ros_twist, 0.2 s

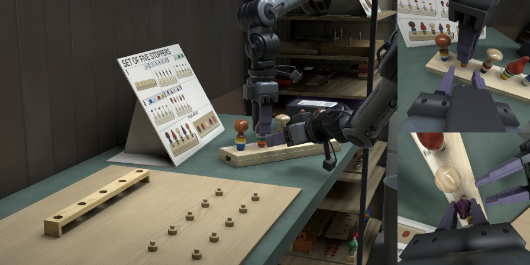R 496 -59 82, -1 1 -100, -47 88 1, 33. L 451 -20 64, 70 -61 -36, -66 -75 0, 43. Base. Camera 370 1478 439, 18 -96 -23, -98 -18 -1

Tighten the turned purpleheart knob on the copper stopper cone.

right_twist: {linear: {x: 0.000, y: 0.005, z: -0.001}, angular: {x: -0.05, y: 0.01, z: -1.05}}
right_gripper: {position: 0.044}
left_twist: {linear: {x: 0.000, y: 0.000, z: 0.000}, angular: {x: 0.00, y: 0.00, z: 0.00}}
left_gripper: {position: 0.043}
cmd_vel: {linear: {x: 0.000, y: 0.000}, angular: {z: 0.00}}
